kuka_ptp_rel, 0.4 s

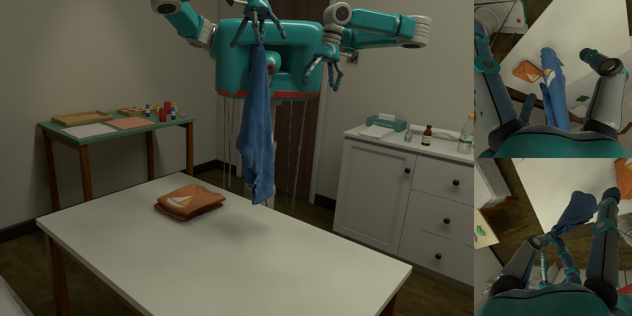R joints 103 44 -61 106 89 -98 -71, 443 -77 616, 43 4 -90, -83 42 -37, 0, tips 0 -3 124, 83 0 119, 0 9 124, -75 0 122. L joints 83 55 -61 119 -86 85 132, 401 125 487, 14 -19 -97, 65 76 -6, 91, tips 0 55 123, 96 0 108, 0 -50 123, -96 0 109. Torso joints 662. Base. Camera 1598 -180 655, -94 4 -33, 3 100 3

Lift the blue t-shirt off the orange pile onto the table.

R: PTP_REL {A1 1.49, A2 -2.39, A3 -1.55, A4 -2.59, A5 -0.49, A6 -2.13, A7 6.64}
L: PTP_REL {A1 -9.93, A2 4.78, A3 1.41, A4 10.46, A5 -13.28, A6 -13.55, A7 0.67}
L: GRIP(62.1)
L: SET_thumb({thumb_x 0.0, thumb_y -10.1, thumb_z 0.0})
L: SET_middle({middle_x 0.0, middle_y 13.8, middle_z 0.0})
